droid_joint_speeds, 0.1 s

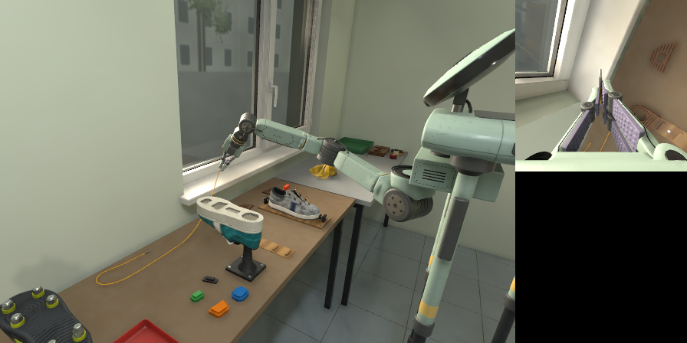R joints 31 101 -78 63 -103 79 102, 982 16 1009, 53 1 -85, -79 -36 -49, 2. Torso joints 621. Base. Camera 157 1003 1439, 51 -79 -33, -83 -55 3

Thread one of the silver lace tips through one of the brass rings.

[0.11, 0.01, 0.01, 0.19, 0.00, 0.04, 0.12, 1.00, 0.000, 0.000, 0.000, 0.00]
